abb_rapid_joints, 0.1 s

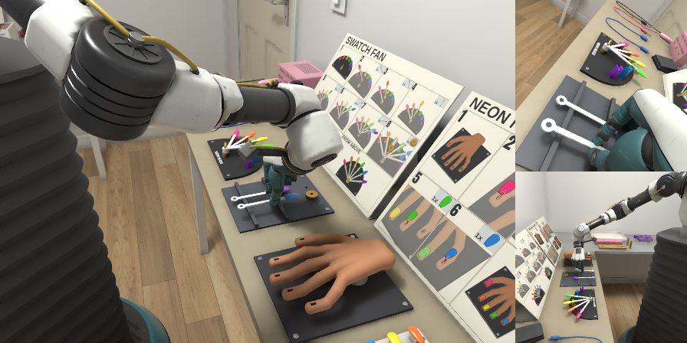R joints -14 61 80 107 -59 -74, 307 -477 820, -3 11 -99, 67 74 6, 0, tips 15 38 124, 16 55 126, 7 44 66, -10 41 59, -21 40 53. Torso joints 430. Base. Camera -253 -819 1299, 70 47 -54, 56 -83 0
MoveAbsJ [-14.2,60.8,80.4,106.6,-58.6,-74.3], vmax, fine, tool0;
g_MoveTo 0.0;
Set_thumb [14.8,37.5,124.5];
Set_index [16.0,54.9,126.3];
Set_middle [6.5,43.6,65.8];
Set_ring [-9.7,40.6,58.9];
Set_little [-21.2,40.3,53.0];
Set_torso [430.3];
Set_base [0.0,0.0,0.0];

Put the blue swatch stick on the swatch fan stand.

MoveAbsJ [-18.7,65.3,90.9,105.2,-49.3,-60.8], vmax, fine, tool0;
Set_thumb [15.8,46.4,121.4];
Set_index [17.4,46.2,123.6];
Set_middle [6.5,44.4,64.4];
Set_ring [-9.7,40.7,59.0];
Set_little [-20.6,40.1,53.0];
